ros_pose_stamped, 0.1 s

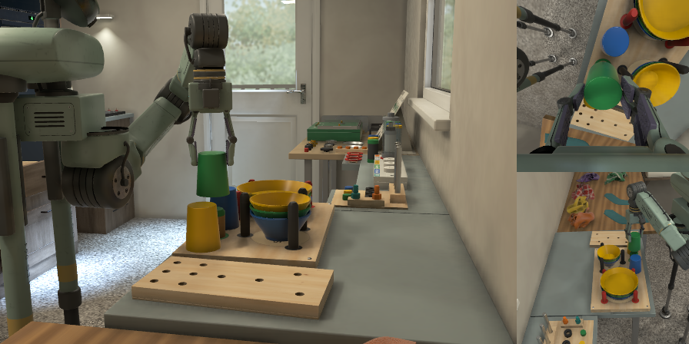R 459 -17 189, 0 0 -100, 100 9 0, 58. Base. Camera 501 -1107 351, 5 98 -18, 100 -5 -1
pose: {position: {x: 0.4588, y: -0.0169, z: 0.1891}, orientation: {x: 0.676, y: 0.737, z: -0.001, w: 0.002}}
gripper: {position: 0.0582}
base: {forward: 0.0000, left: 0.0000, turn_left: 0.000}

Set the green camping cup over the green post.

pose: {position: {x: 0.4588, y: -0.0169, z: 0.1631}, orientation: {x: 0.676, y: 0.737, z: -0.001, w: 0.002}}
gripper: {position: 0.0546}
